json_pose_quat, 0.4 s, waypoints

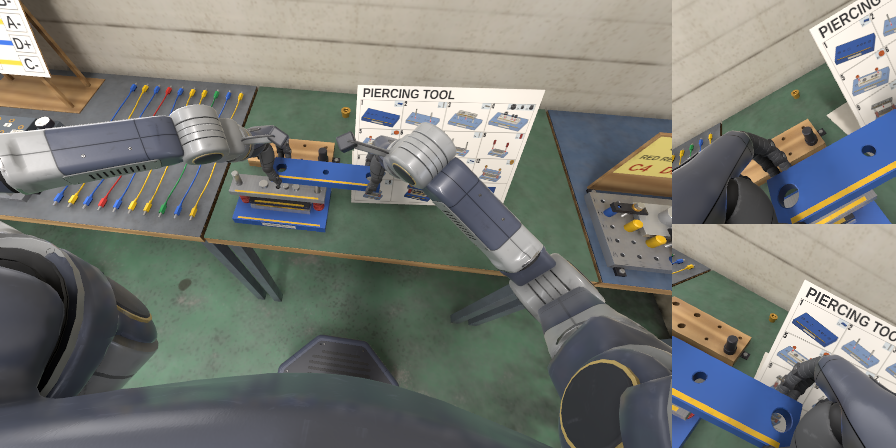R 491 -12 189, -1 20 -98, 100 0 -1, 50, tips 15 13 124, 24 78 125, 7 78 125, -10 43 56, -22 42 51. L 490 189 188, 0 -21 -98, -100 0 0, 50, tips 15 -13 124, 24 -78 125, 6 -78 125, -10 -42 56, -22 -41 51. Base. Head 8 62. Camera 100 10 694, 46 6 -88, 14 -99 0
{"right": {"position": [0.491, -0.012, 0.189], "rotation": [0.074, -0.704, -0.703, -0.070], "gripper": 0.050, "thumb": [0.015, 0.013, 0.124], "index": [0.024, 0.078, 0.125], "middle": [0.007, 0.078, 0.125], "ring": [-0.010, 0.043, 0.056], "little": [-0.022, 0.042, 0.051]}, "left": {"position": [0.490, 0.189, 0.188], "rotation": [0.073, 0.704, -0.703, 0.076], "gripper": 0.050, "thumb": [0.015, -0.013, 0.124], "index": [0.024, -0.078, 0.125], "middle": [0.006, -0.078, 0.125], "ring": [-0.010, -0.042, 0.056], "little": [-0.022, -0.041, 0.051]}, "base": [0.000, 0.000, 0.000], "head": [0.139, 1.081]}

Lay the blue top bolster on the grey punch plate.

{"right": {"position": [0.497, 0.104, 0.191], "rotation": [0.073, -0.698, -0.709, -0.074], "gripper": 0.035, "thumb": [0.018, 0.046, 0.116], "index": [0.023, 0.062, 0.122], "middle": [0.006, 0.062, 0.120], "ring": [-0.011, 0.043, 0.056]}, "left": {"position": [0.494, 0.305, 0.189], "rotation": [0.074, 0.706, -0.700, 0.076], "gripper": 0.036, "thumb": [0.017, -0.045, 0.117], "index": [0.023, -0.061, 0.122], "middle": [0.005, -0.061, 0.121], "little": [-0.021, -0.041, 0.051]}}
